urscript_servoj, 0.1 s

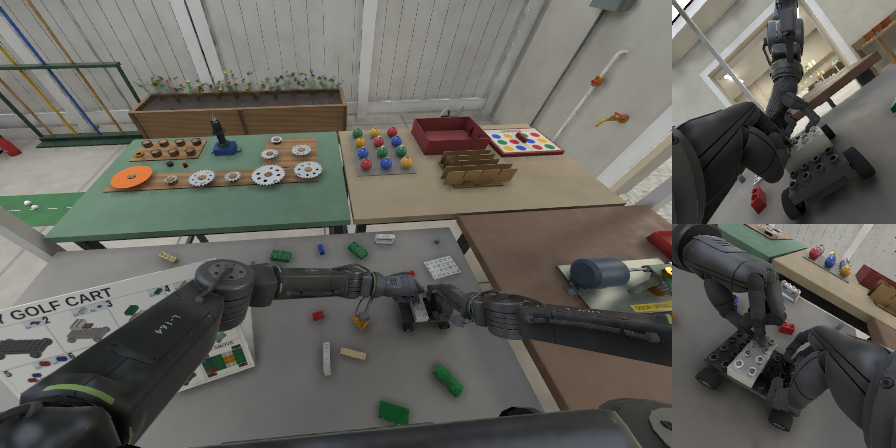R joints 49 80 -102 118 1 -24 101, 365 -284 798, -4 30 -95, 100 2 -3, 16, tips 15 19 91, 16 58 92, 6 38 53, -9 36 47, -18 35 43. L joints 57 -2 -110 61 16 25 47, 380 -243 818, -9 -63 -77, 0 77 -64, 0, tips 18 -37 67, 15 -38 104, 5 -37 63, -8 -34 56, -19 -32 50. Torso joints 765. Base. Head -4 49. Camera 130 -7 1433, 66 -5 -75, -7 -100 0
servoj([0.8524, 1.3901, -1.7752, 2.0650, 0.0219, -0.4206, 1.7579]) # right
rq_move(203) # right
set_thumb([0.015, 0.019, 0.091]) # right
set_index([0.016, 0.058, 0.092]) # right
set_middle([0.006, 0.038, 0.053]) # right
set_ring([-0.009, 0.036, 0.047]) # right
set_little([-0.018, 0.035, 0.043]) # right
servoj([0.9918, -0.0299, -1.9271, 1.0670, 0.2863, 0.4277, 0.8180]) # left
rq_move(255) # left
set_thumb([0.018, -0.037, 0.067]) # left
set_index([0.015, -0.038, 0.104]) # left
set_middle([0.005, -0.037, 0.063]) # left
set_ring([-0.008, -0.034, 0.056]) # left
set_little([-0.019, -0.032, 0.050]) # left
set_torso([0.765])
set_base([0.000, 0.000, 0.0000])
set_head([-0.0742, 0.8522])

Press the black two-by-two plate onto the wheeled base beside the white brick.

servoj([0.8676, 1.3816, -1.7892, 2.0695, 0.0364, -0.4514, 1.7352]) # right
rq_move(250) # right
set_thumb([0.016, 0.033, 0.085]) # right
set_index([0.017, 0.042, 0.085]) # right
set_middle([0.006, 0.038, 0.052]) # right
set_ring([-0.009, 0.035, 0.047]) # right
set_little([-0.018, 0.034, 0.044]) # right
servoj([0.9831, -0.0388, -1.9308, 1.0490, 0.2842, 0.4318, 0.8163]) # left
set_thumb([0.019, -0.038, 0.068]) # left
set_index([0.016, -0.034, 0.102]) # left
set_middle([0.005, -0.036, 0.063]) # left
